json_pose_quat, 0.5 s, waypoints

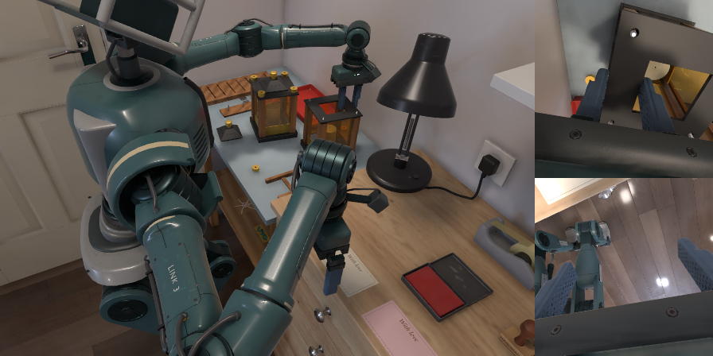R 269 -348 1033, 0 -1 -100, 0 -100 1, 110. L 605 203 954, -1 -1 -100, -100 0 1, 34. Base. Camera 64 -730 1597, 22 71 -67, 95 -30 0
{"right": {"position": [0.269, -0.348, 1.033], "rotation": [0.003, 1.000, 0.001, -0.002], "gripper": 0.110}, "left": {"position": [0.605, 0.203, 0.954], "rotation": [0.005, 0.706, -0.709, 0.001], "gripper": 0.034}, "base": [0.000, 0.000, 0.000]}

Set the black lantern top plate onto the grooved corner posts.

{"right": {"position": [0.269, -0.349, 1.033]}, "left": {"position": [0.606, 0.203, 0.955], "rotation": [0.004, 0.705, -0.709, -0.002], "gripper": 0.024}}
